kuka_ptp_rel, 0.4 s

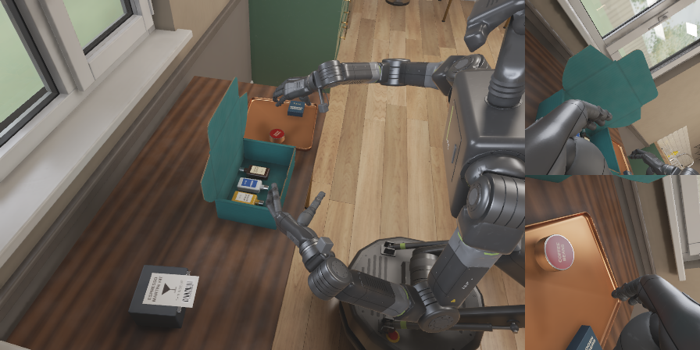R joints 55 50 -44 113 23 -87 19, 564 -327 806, 13 -51 -85, 98 21 2, 96, tips 15 -12 123, 21 101 126, 4 106 125, -12 107 122, -27 103 103. L joints 13 12 20 117 93 -68 40, 459 172 907, 1 -99 13, -100 0 3, 96, tips 15 12 123, 21 -106 124, 4 -106 125, -13 -107 122, -28 -104 102. Torso joints 172. Base. Camera 387 760 1590, 18 -66 -73, -97 -25 -2

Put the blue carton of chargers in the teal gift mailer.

R: PTP_REL {A1 -2.17, A2 3.07, A3 -0.15, A4 -1.69, A5 -3.81, A6 0.03, A7 5.44}
L: PTP_REL {A1 0.07, A2 0.03, A3 0.00, A4 0.04, A5 -0.01, A6 0.01, A7 0.10}
